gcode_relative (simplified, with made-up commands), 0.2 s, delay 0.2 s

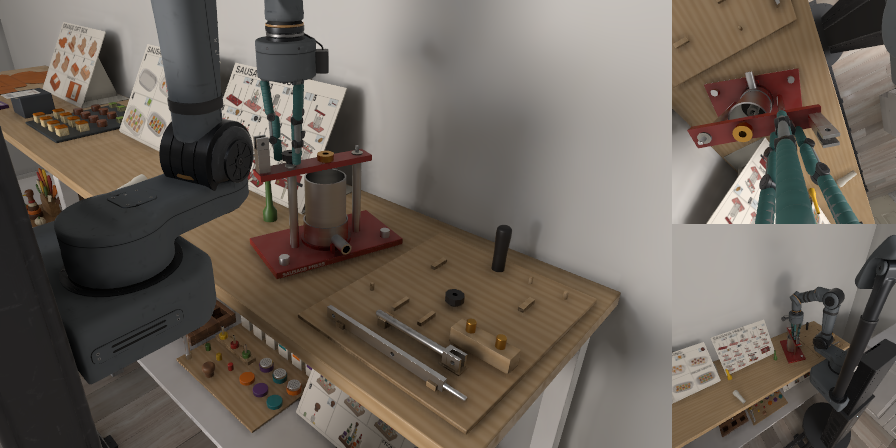R 424 82 214, 0 0 -100, -96 -27 0, 30. Base. Camera -152 -612 546, 62 62 -47, 71 -71 0

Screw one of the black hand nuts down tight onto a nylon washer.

G91 G1 X0.0 Y0.0 Z0.0 A0.0 B0.0 C-23.2 S0.0
